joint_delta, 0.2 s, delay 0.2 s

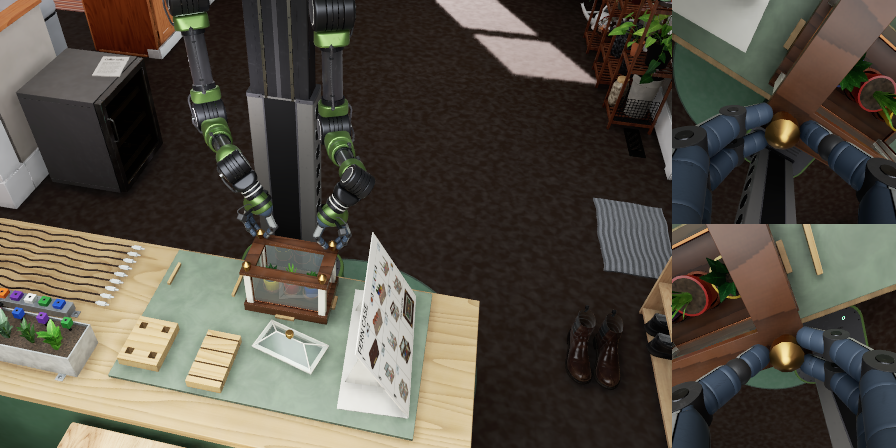R joints -34 10 93 26 -73 138, 473 96 1030, 0 0 -100, -27 -96 0, 20, tips 0 -19 145, 12 18 147, -12 19 146. L joints 24 1 104 40 -98 104, 471 318 1030, 0 0 -100, 49 -87 0, 21, tips 0 20 145, 12 -17 146, -12 -19 147. Torso joints 825. Base. Camera 1686 591 2301, -71 -15 -69, -22 97 1

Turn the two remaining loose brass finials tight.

R529585382649223046503t500498500i500501500m500501500 L447426579284778974505t500501500i500496500m500498500
